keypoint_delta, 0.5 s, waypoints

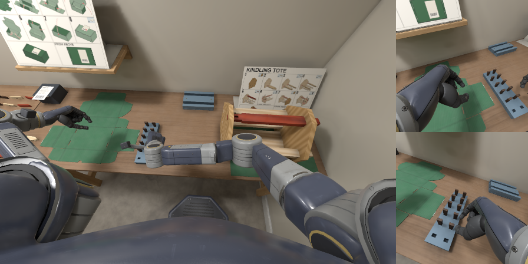R -236 641 291, -42 91 2, 6 0 100, 8, tips 15 30 124, 15 63 125, 6 44 74, -10 40 66, -21 39 59. L -488 533 346, 50 87 -3, -6 0 -100, 9, tips 15 -30 125, 15 -63 126, 6 -44 75, -10 -40 66, -22 -39 60. Base. Head 4 60. Camera 1604, 0 87 50, 100 0 0

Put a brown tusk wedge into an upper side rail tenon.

R479540498501501504500500495t500499500i499501501m500500500r500500500l500500500 L500500500t500500500i500500500m500500500r500500500l500500500 B500500500 E499500
